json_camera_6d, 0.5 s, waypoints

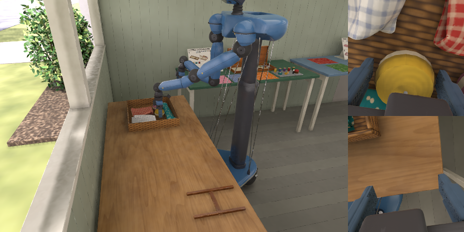R 42 -286 2157, -18 89 43, -21 -46 86, 94. L -119 -24 1936, 2 88 48, -22 -46 86, 94. Base. Camera 929, -2 -88 -48
{"right": {"position": [0.042, -0.286, 2.157], "rotation": [-0.959, -0.066, -0.275, -0.215, -0.460, 0.862], "gripper": 0.094}, "left": {"position": [-0.119, -0.024, 1.936], "rotation": [-0.975, 0.124, -0.187, -0.223, -0.463, 0.858], "gripper": 0.094}, "base": [0.000, 0.000, 0.000]}

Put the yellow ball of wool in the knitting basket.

{"right": {"position": [0.042, -0.286, 2.157], "rotation": [-0.959, -0.066, -0.275, -0.215, -0.460, 0.862], "gripper": 0.094}, "left": {"position": [-0.111, -0.097, 1.882], "rotation": [-0.975, 0.096, -0.201, -0.223, -0.465, 0.857], "gripper": 0.094}, "base": [0.000, 0.000, 0.000]}
